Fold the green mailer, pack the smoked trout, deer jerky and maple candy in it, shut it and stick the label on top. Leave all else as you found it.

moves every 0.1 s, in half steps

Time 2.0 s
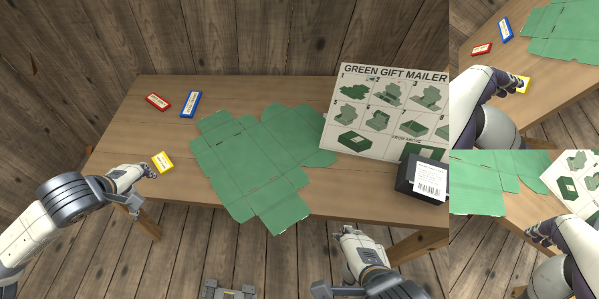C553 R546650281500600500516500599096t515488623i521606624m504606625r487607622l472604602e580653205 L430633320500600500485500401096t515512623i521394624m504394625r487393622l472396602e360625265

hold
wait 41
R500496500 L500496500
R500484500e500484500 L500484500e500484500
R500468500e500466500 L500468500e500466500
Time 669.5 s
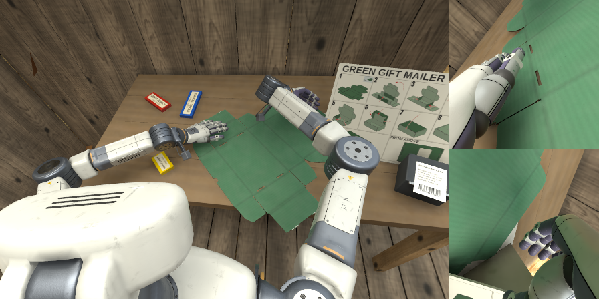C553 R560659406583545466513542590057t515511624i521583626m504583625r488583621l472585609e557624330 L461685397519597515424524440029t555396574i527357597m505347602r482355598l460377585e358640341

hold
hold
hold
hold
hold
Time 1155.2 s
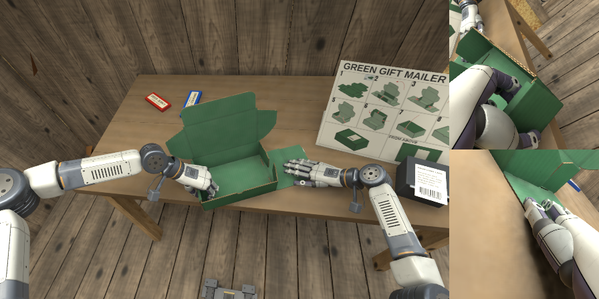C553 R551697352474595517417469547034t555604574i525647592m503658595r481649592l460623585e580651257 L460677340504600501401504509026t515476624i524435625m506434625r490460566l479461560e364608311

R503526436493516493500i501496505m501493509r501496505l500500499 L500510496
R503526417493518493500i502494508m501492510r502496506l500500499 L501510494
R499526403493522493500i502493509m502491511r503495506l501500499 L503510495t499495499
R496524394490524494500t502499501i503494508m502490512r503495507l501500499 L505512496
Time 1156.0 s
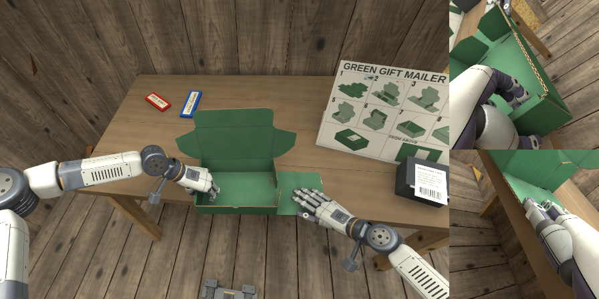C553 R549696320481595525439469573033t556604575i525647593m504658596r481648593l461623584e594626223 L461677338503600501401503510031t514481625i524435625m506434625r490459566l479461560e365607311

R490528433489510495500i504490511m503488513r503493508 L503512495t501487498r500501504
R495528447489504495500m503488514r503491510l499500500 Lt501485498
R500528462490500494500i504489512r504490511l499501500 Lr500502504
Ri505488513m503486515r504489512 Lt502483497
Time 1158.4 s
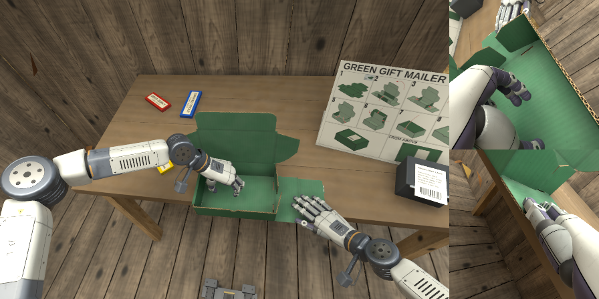C553 R547696315482594528443467575030t555604575i526643597m504654601r482644598l460623585e594616219 L478674340500600499401500512052t515487624i524420626m506419625r490460567l479461560e383604315

R507530467 L503566499
R507508474489496495500 L502552501
R506484483490496496500i506488511m504480518 L502540501
R510464492495498497500i505488511r503494506 L499536502
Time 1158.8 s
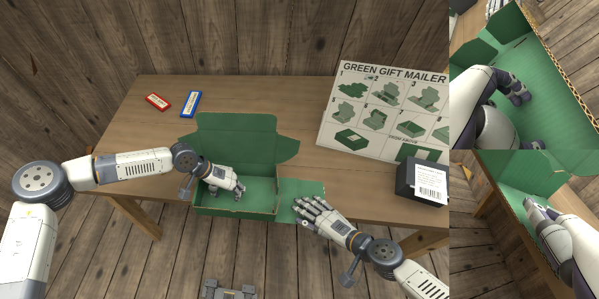C553 R546692314481594527443467576020t555604575i531634607m506643612r485636606l460623585e594614219 L479680340501600500401501512052t515488624i524421625m506420625r490460566l479461560e383609316

R516456493499500497500i502492506m502485511r500501500
R534468469498498499500i497505496m500492505r498508493e491456461 L496536502i500497500
R551490437497496498500i495510491m498511492r497508492e487464438 Lt499497501
R562508421496496500500i496510491m497516487e485478427 Lt499497501i499496500m500499501
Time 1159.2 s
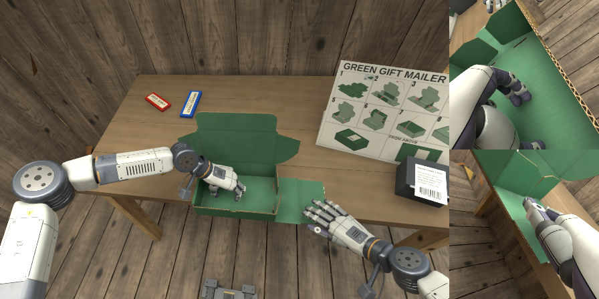C553 R554686305482595527442468575020t556604575i528638603m506641615r483643599l460623585e592606211 L479680340500600499401500512053t515488624i524421625m506420625r490460566l479461560e384610316

R561516418496496500500i498505494m498514488e483490426 Lt499497501
R561520418496496500500i499504495m499507493r500501499e480496426 Lt499496500m500499501
R562520416496496500500i500503496m500506494e477500427 Lt499496500i500496500
R545516439496496500500e483502452 Lm500498501
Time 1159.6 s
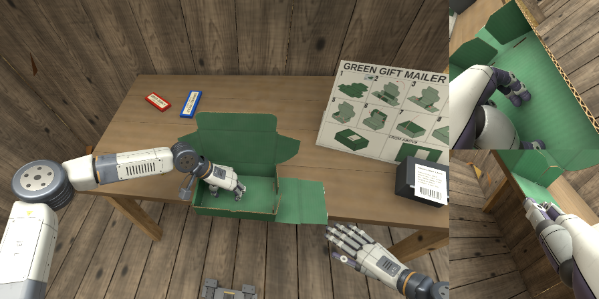C553 R566689287481595525440469574029t555604575i527643597m505652603r482645597l460623585e588605195 L479680340500600500401500512053t515488624i524420625m506420625r490460566l479461560e384609316

R520510475e493500481 Lt499496500
Re499502497 Li500496501
Lt499495500m499498502
hold
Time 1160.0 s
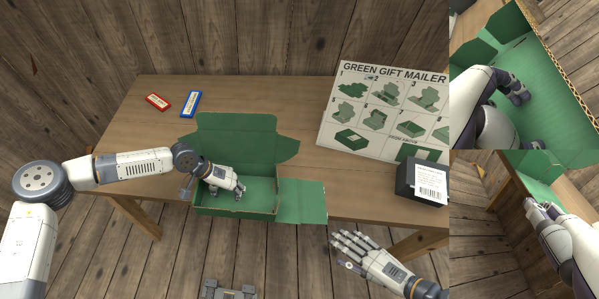C553 R568690285481595524439470574029t555604575i527643597m505653602r482645597l460623585e587605192 L479680340500600500401500512053t515488624i524420625m506420625r490460566l479461560e384609316

R500512507497502501500
R494538513497504501500e507526511 Lt498495500
R486560519499506502500e512542519
R482554533e514542523 Lt498494500
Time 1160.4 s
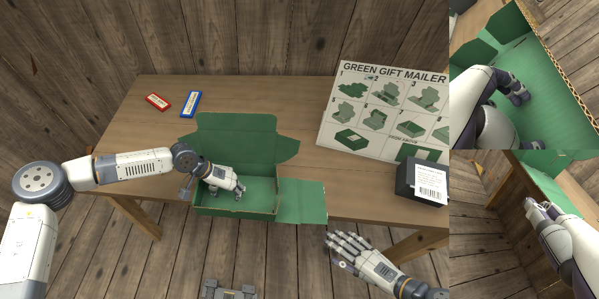C553 R565698287481595524442470576029t555604575i527643597m505653602r482645598l460623585e589610194 L479680340501600500401501512053t515488624i523420625m506420625r490460566l479461560e383610316

R482534543499504502500e514530530
R484508549e511516531
R485488543500500500500
R492468528 Lt498493500
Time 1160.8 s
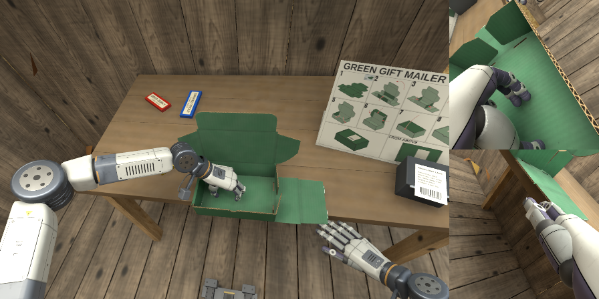C553 R562698295481595524442470576029t555604575i527643597m505653602r482645598l460623585e591614200 L479680340501600500401501512053t515488624i523420625m506420625r490460566l479461560e383609316

R498452515
R501442510498498499500m499500500 Li501495500
R496438514497496498500
R493436522497490498500m499500499
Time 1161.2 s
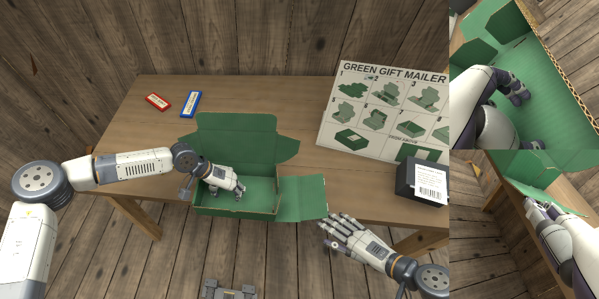C553 R561685297482596523440471575029t555604575i527643597m505652604r482645598l460623585e590610198 L479680340500600500401500512054t515488624i524418625m506420625r490460566l479461560e384609316

R491438532497482501500m499500499 Lt498492500
R491438541499474502500m499502497 Li500498500
R486442548501468503500 Li500499500
R482452555501464503500i499500501m500504496
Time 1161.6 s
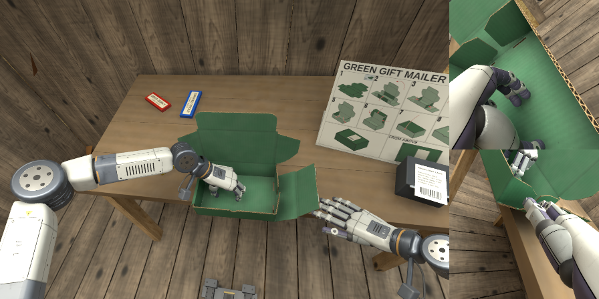C553 R558672304478596519427471562028t555604575i529643597m503651604r482645598l460623585e592611204 L479680340500600500401500512054t515488624i524417625m506420625r490460566l479461560e384609316

R478464562501462503500m500504496 Li500500501
R473474566501462506500i496500500m501503496 Lt498492500i500501500m501498501
R468480567501462506500m502504495 Lt498493500i501500500
R461488565500462507500i495499501m503505494 Lt500494500i500502500m501502500r500500499
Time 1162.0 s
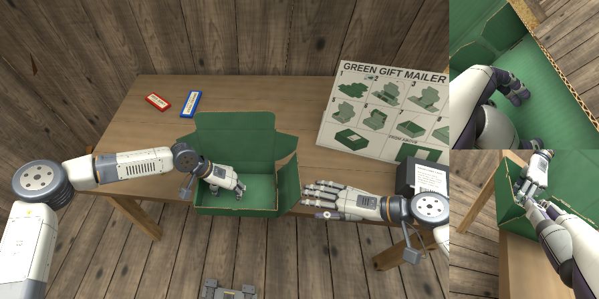C553 R552666315471595513413468538029t555604575i529644596m503653602r482645598l460623585e594618221 L479680340500600500401500511052t514485624i524417625m506419625r490460566l479461560e384609316

R456496567502464508500i494499501m503505495 Lt501491499i500505500m500505499r500500497l500500498
R449502563502464508500i498500500m502502497 Lt501492499l501500497
R453506553500470507500i500501500 Lt501494500i500504500m500503500r500500497
R471506531500484504500m500499500 Lt501496500m500499501r500500497l501500497
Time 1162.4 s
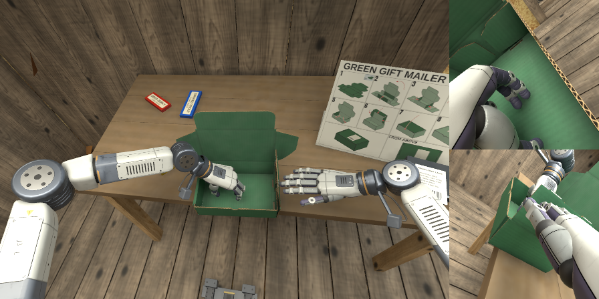C553 R542665326463593506409463517031t555604575i526644596m506655599r482645598l460623585e592625242 L479680340500600500401500511050t514485624i524417625m506424625r490460563l479461557e384609316

Rm499501499 Lt501497500i500503500r500500497
R502504504500500500500i500501499 Lt501498500m500498500r500499498l500499499
Rm499500500 Lt501498500
Lt501498500i500502500m501497500r500499501l500499501
R500504504t502499500i500499500m499498502
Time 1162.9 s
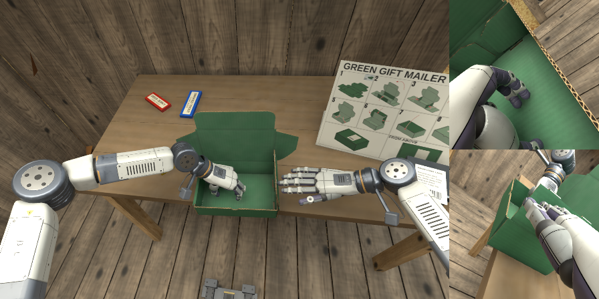C553 R541665326463593506409462516031t555604575i526645596m505656599r482645598l460623585e591626244 L479680340500600500401500512051t514486624i524417625m506422625r490459561l479460555e384609316

Rt516486508i500493508m499494507r500495504l500500501 Lr500500502l500500501
Rt523458526i499480519m500482517r501465521l501488510 Ll500501501
Rt505430542i498471523m502470520r505417512l509445518
Rt465413542i498472519m502466517r507406470l517421491
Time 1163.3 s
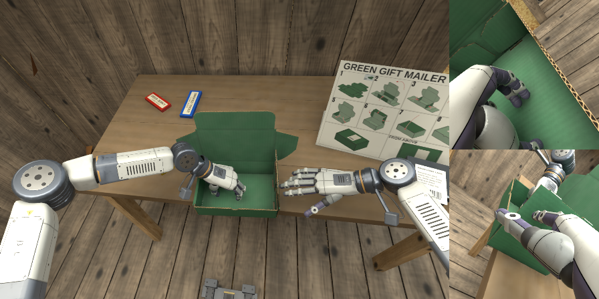C553 R541665326463593506409462516052t577564601i525626614m505637616r484601619l464602600e591626244 L479680340500600500401500512052t514486624i523417625m506422624r491459563l479461557e384609316

Rt445425523i498480510m501474510r506438451l515437463
Rt456454505m500481504l514475460
Rt478478497m500487502r501498487l504498480
Rm500491501r500500494l501500494
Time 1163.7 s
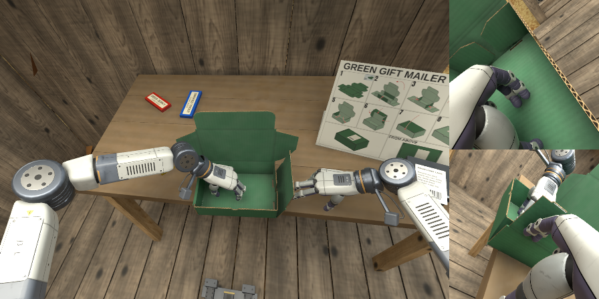C553 R541666326463593506409462516096t522491624i523606624m506605625r490539571l478539562e591626244 L479680340500600500401500512052t514486624i523417625m507422624r491459563l479461557e384609316

Rt493497499m500496500r500501495l501500498
Rm500499500
Rm500502500 Lt501497501
Rm500503500
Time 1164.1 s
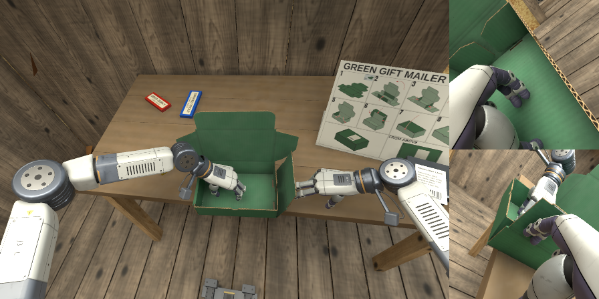C553 R541666326463593506409462516096t516488623i523606624m506602626r490540566l479539560e591626244 L479680340500600500401500512052t514486624i523417625m507422624r491459563l479461557e384609316

Rm500504499 Lm500500501r499500499
Li500503500l500499499
Rm501504499
hold
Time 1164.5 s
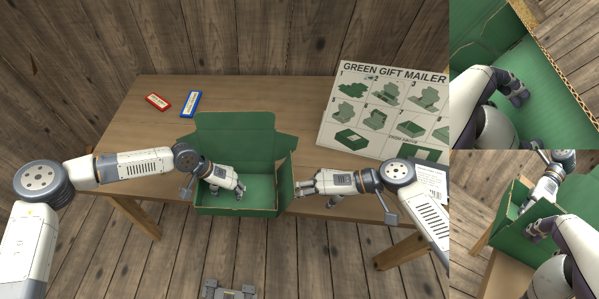C553 R541666326463593506409462516096t515488623i523606624m506604625r490540566l479539560e591626244 L480680340500600500401500512052t514486624i523418625m507422625r490459562l478460556e384609316

Rm500503500 Lm500499500
Rm500503500 Lt501498500i500502500l501500501
Lr500500501
L494536499
Lt501497501
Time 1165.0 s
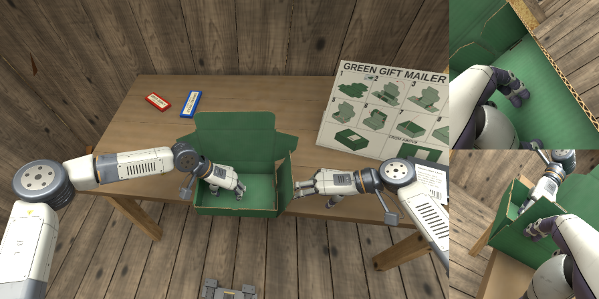C553 R541666326463593506409462516096t515488623i523606624m507607625r490540566l479539560e591626244 L480680340500600500401500512052t514486624i523417625m506422624r490459563l479460557e384609316

hold
Lr500500499
Lt501496500l500500499
Li500503501
Lt501497500r500500499
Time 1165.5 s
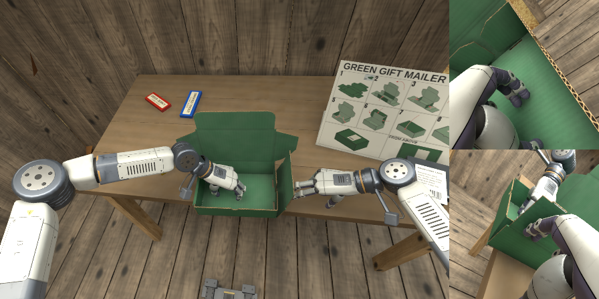C553 R541666326463593506409462516096t515488623i523606624m507607625r490540566l479539560e591626244 L479680340500600500401500512052t514486624i523417625m506422624r490459562l479460556e384609316

Rm499500500
hold
hold
hold
R492492516500496500500t500506502i500496502m500496500
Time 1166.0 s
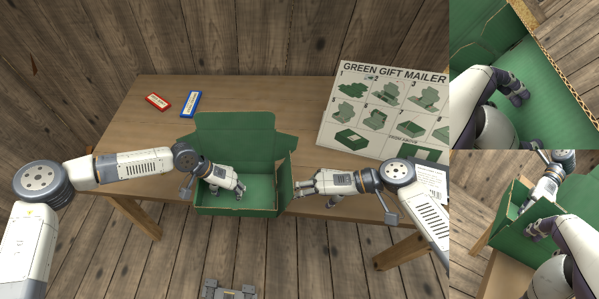C553 R541666326463593506409462516096t515488623i523606624m506607625r490540566l479539560e591626244 L479680340501600500401501512052t514486624i523418625m506421625r490459562l478460556e384609316

R485480528499494502500t500517502i500484502m500488500
R479472534499494502500t500516501i500485501m500489500
R478474531501494503500m500489500 Lt501496500
R472482522501496506500t500508499i500492499m500488500 Lm500501500
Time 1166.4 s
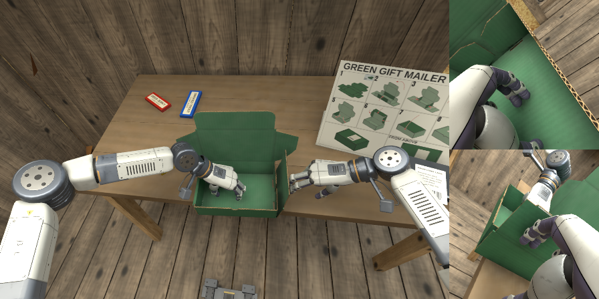C553 R538661330462592504409462513073t515504625i523590626m506594626r490540566l479539560e589626250 L479680340501600500401501512052t514486624i523418625m506421625r490459562l478460556e384609316

R464490515500498507500t500514500i500489500m500488500 Lr500500499
R459496510500500507500t500514500i500488500m500488500
R458500507500500507500t500511500i500488500m500488500
R460504508500500507500t500509500i500489500m500489500 Lt501497501m500499501
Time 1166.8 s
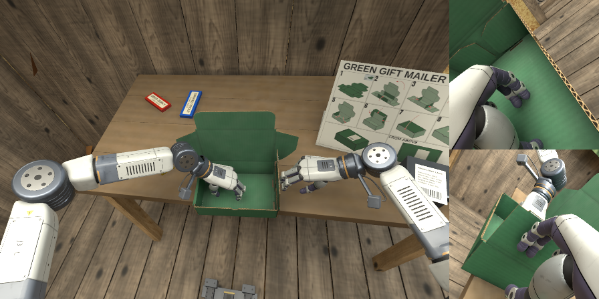C553 R530658333458590505410457511045t515518625i523578626m506578626r490540566l479539560e588627253 L479680340501600500401501512051t514486624i523418625m506422625r490459561l478460556e384609316

R461510509t500509498i500495499m500495498r500500499l500500499
R464514508t502525493i499487497m500489496r500500497l500500498e496500510 Li500502500r500500501
R464516508t504538485i498480494m500482493l501500497 Lt501498500
R467518508t503529488i498483495m500485495r500500497 Lm500498500r500500502l500500501
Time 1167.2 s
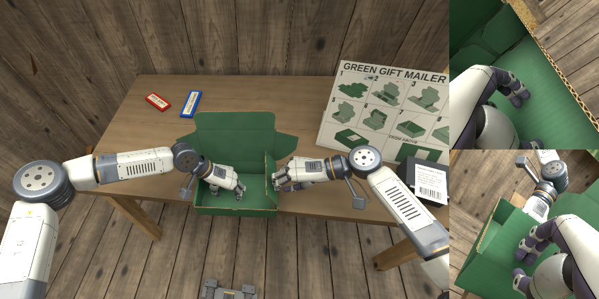C553 R522659333455589505411455511010t516538620i523564624m506563622r490540564l479539558e587628255 L480680340500600500401500512051t514486624i523418625m506422625r490459561l478460556e384609316

R470520507498500496500t498479506i501510503m500511505r500500502l500500502
R472522506499500494500m500517507r500500502l500500502 Lt501499500l501501501
R474526507499500494500t499478507i502513504m500512505 Lr500500501
R477528507499500494500i502512503m500507502r500500501l500500501 Ll501500501
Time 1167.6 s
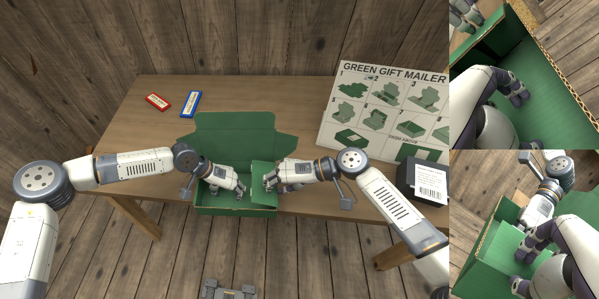C553 R516662334457590505410457511025t515527624i523566625m506567625r490540565l479539559e587629257 L480680340501600500401501512052t514487623i523418625m506422625r490459563l479461557e384609316

R481528507497500493500t500498501i501507501m500504501
R485528509497500486500t500501500i500501500 Lt501497501
R486526510496498476500t500504500i500498500
R489526510496498469500t501506499m501502501
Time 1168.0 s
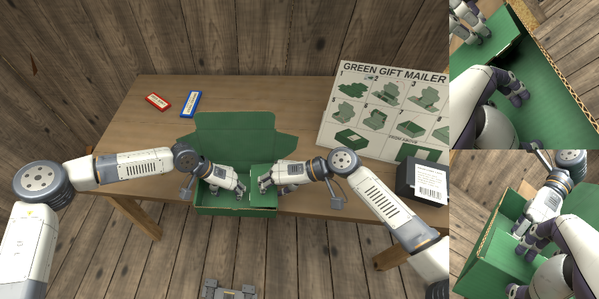C553 R514665334466594504407466512036t515519625i524571626m506570624r490540566l479539560e585628260 L480680340501600500401501512052t513487624i523418625m506421625r490459564l479460558e384609316

R493532507493500465500t500511498i499497499m500499500
R496538507492500464500t500513498i499497499m500498501r500500498l500501498e490482524 Lt502496500m500500501r500500499l500500499
R499542506492500464500e487480528 Li501503500m500501500r500500498
R500544504492500464500r500500498l500501498 Lt502495500l500500498
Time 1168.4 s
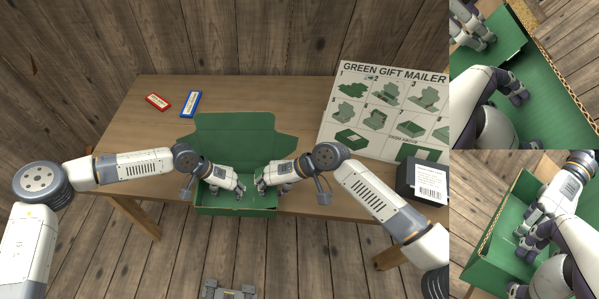C553 R514667334486599502402486512031t515521624i523568625m506568623r491540565l479539559e583624265 L479680340500600500401500511052t513486624i523418625m506421625r490459563l479460557e384610316

R499530506493498465500m500498500 Lr500500498
R500524504493498465500i500499500m500497499r499501498l500500499 Lt501495500
R500522504495500466500t501510498i500497499m500496498l500500498
R500522504495500466500t501511498m500496499r500501498 Lt501496500
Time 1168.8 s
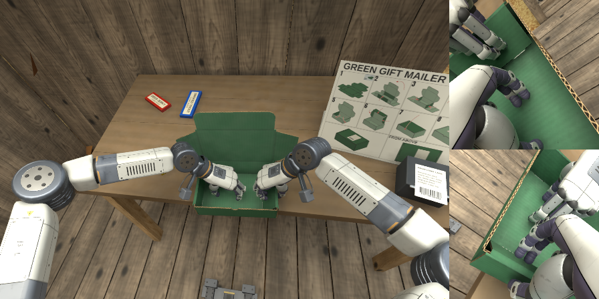C553 R515672334514599498402514512025t515526624i523566624m506566623r490541562l478540556e580621271 L479680340501600500401501512052t514487623i523418625m507421625r490459561l479460556e384609316

R500522504495500466500t501512497i500497499m500496499r500501497l501501498
R500518504497500479500t501510498i500498500l501501498
R501512506498500492500t501507499i500500501m500500501r500501497l501501498
Rt501506499i500502501m500501501l500500498 Ll500499499
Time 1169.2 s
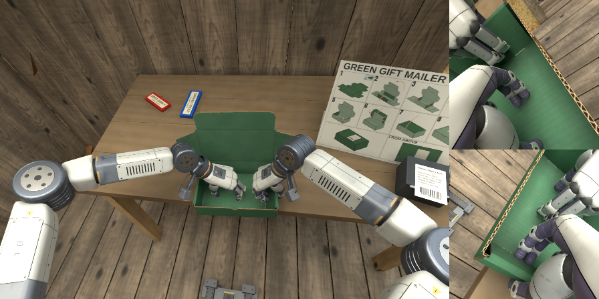C553 R515674334528596496405528511023t515526624i523564624m506564623r490542559l479541554e577619275 L479680340501600500401501512052t514486623i523418625m506421625r490459561l479460556e384610316

Rt501504499i500503501m500501501 Lt501495500
Rt501503500m500501501r500500501
R503508507t502512497i500497499m499495498r500499502l500499502
R503506511t502519495i499492498m499491497
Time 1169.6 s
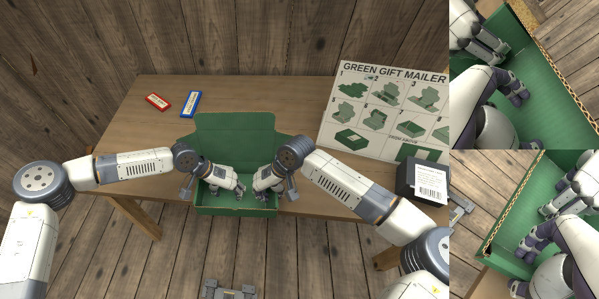C553 R515674334528596496405529511025t515526624i523566625m506566624r490542559l478540553e577619275 L479680340501600500401501512052t514487623i523418625m506421624r490459561l478459555e384610316

R504506512t502521494i499491498m499489496
R507504511t502521494
R508504510t501522493m499488496
R511504509t501523493l501501499
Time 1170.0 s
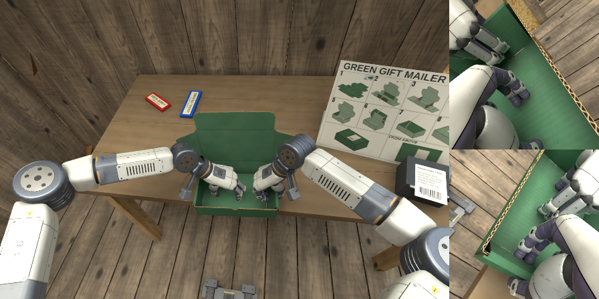C553 R516674335528596496405528511021t517528624i523564625m506565624r490541560l478540555e577619275 L479680340501600500401501511052t514487623i523418625m506421625r490459561l478459555e384610316

R511502509i499492497m500488495r500500499
R511502509t501523492i499491497m500487494
R509502508t501524491i499488496m499484493
hold
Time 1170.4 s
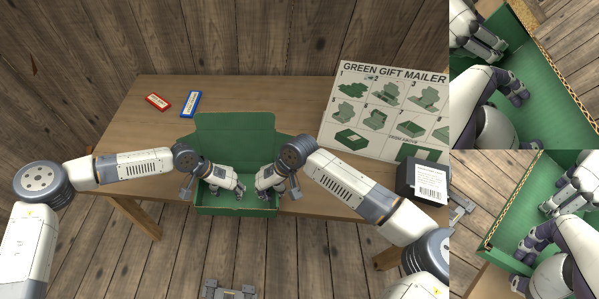C553 R517674335528596496405528511014t517533623i524562624m506563623r490541559l479541554e577619275 L479680340501600500401501512052t514487623i523418625m506421624r490459561l478459555e384610316

Rt500523492i498489497m499485494
Rt500524491i498490497m500487494
Rt500525490i498491497m500488495r500500499l500500499
Rt500527489i499491497m499488495
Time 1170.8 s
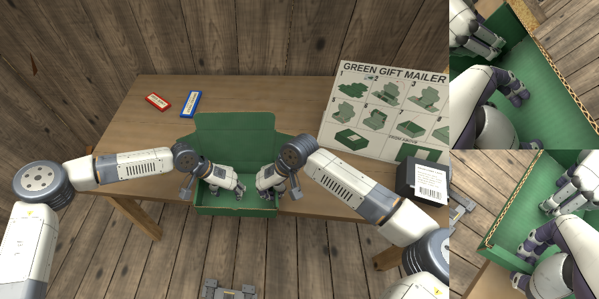C553 R517674335529596496405529511005t517536623i522556623m506556621r490542559l479541553e577619275 L480680340501600500401501512052t514487623i523418625m506421624r490459561l478459555e384610316

R502502508500500507500t500528488i499491497m499488495
R505500508502500520500t501530486i499490496m499487493r500501499e517504477
R505500508504502531500t501531486i498489496m499486493
R506500506504502535500t501532484
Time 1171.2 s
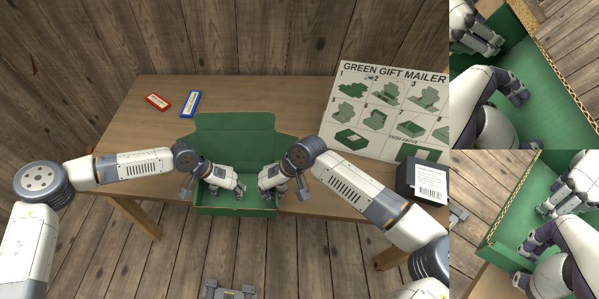C553 R517673335517598498402517511004t517536624i523555623m506555622r490543557l479541553e580620271 L480680340501600500401501512052t514487623i523418625m506421624r490459561l478459555e384610316

R507504507504502535500t501533483m499486492
R507510507504502535500t501534482i499490495l500501499
R509518508501502529500t502536481i499490495
R506528509t502538480m504487492r500498499
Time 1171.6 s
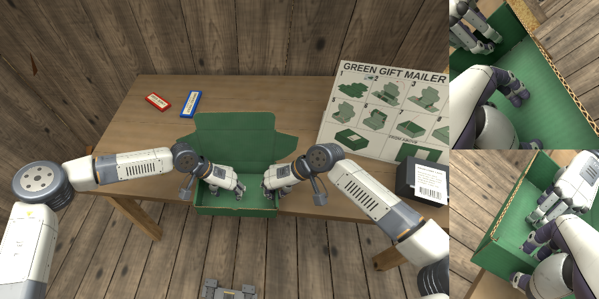C553 R517673335496600501401496510004t516534624i522552623m501552622r490545557l478542552e583624266 L479680340501600500401501511052t513486623i523417625m506421625r490459561l478459555e384610316

R506540509t502540478m503487491
R506550509t505541477i498489494m503490494r500499499 L496536500
R507558507t505542476i498488494
R507566507t504543476m499490494 Lt503498501i501503500
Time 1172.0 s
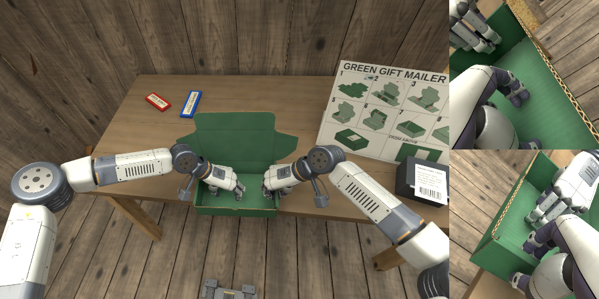C553 R517673335496600503401495509004t517533624i522551622m505552621r490545557l478542552e583625265 L479680340501600501401501511051t512485623i523418625m506422625r490459561l478459555e384610316

R507568507l500500499 Li501502500m500499500l501501501
Lt503499501r500500501
Lt504500501r500500502l501501502
Li501501501m500499501
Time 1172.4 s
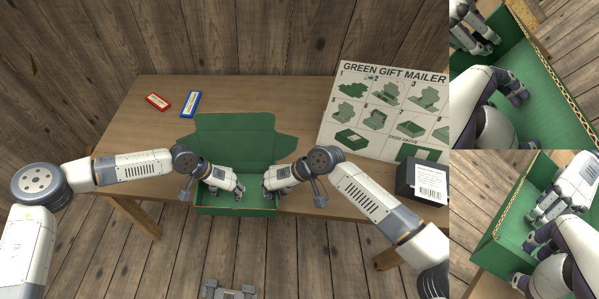C553 R517674335496600504401496509003t517533624i522551622m502551621r490545557l478542551e583625265 L479680340501600501401501512050t511485623i523418625m506421624r490459562l479460556e384610316

Rr500499499 Lr500500502
R510566506490506508500 Ll500500501
R509564508
R501542517492504505500 L492534514t504501501
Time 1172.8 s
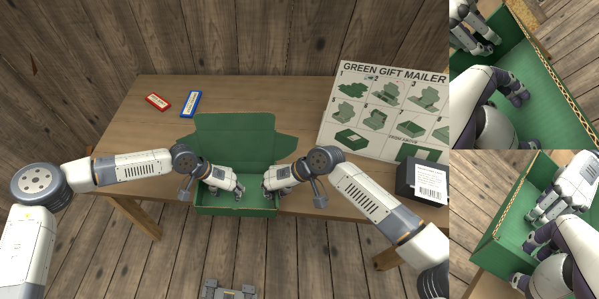C553 R517674335496600504401496510003t517532624i522551622m502551621r490545557l478542551e583625265 L479680340501600501401501512050t511485623i523418625m506421625r490459564l479461558e384610316

R488516530497500501500e486496522 L484530525e496510500
R474508550 L471530543r500500501l500500501
R460508564 L458530556
R450508568 L447530566
